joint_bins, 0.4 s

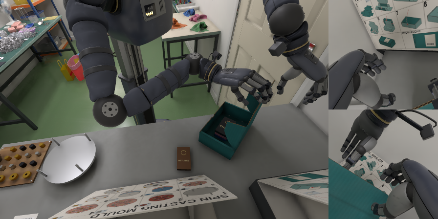R joints 39 29 -73 115 -36 -78 81, 563 -57 289, 72 -1 -69, 69 -1 72, 53, tips 15 12 124, 21 81 125, 4 81 125, -12 81 122, -28 84 109. L joints 88 17 -100 80 53 -68 73, 647 32 281, -1 4 -100, -100 1 1, 54, tips 15 -12 124, 21 -81 125, 4 -81 125, -12 -81 121, -27 -83 109. Torso joints 849. Base. Camera 601 -492 634, -49 50 -71, 77 64 -9

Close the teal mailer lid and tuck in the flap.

129 123 127 118 124 132 131 141 128 128 128 128 128 128 128 128 128 128 128 128 128 128 128 126 126 131 126 128 132 131 143 128 128 128 128 128 128 128 128 128 128 128 128 128 128 128 128 128 128 128
